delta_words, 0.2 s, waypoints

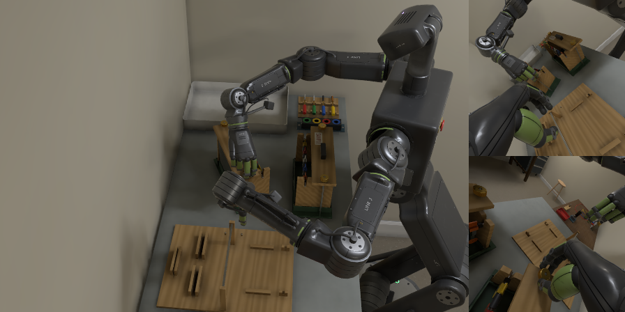R 30 1218 1292, 0 100 0, 23 0 -97, 15, tips 15 31 124, 24 61 125, 4 61 124, -10 40 59, -21 40 54. L 19 1146 1048, 0 100 -1, -21 -1 -98, 31, tips 15 -24 124, 23 -70 125, 6 -69 125, -10 -40 66, -21 -39 59. Base. Camera 1390, -1 67 74, 100 1 0

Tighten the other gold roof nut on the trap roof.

R right 1 up 1 cw 7 close 14t503529488i497485494m502488495r500501498l500501499 L right 0t500500500i500500500m500500500r500500500l500500499 B500500500
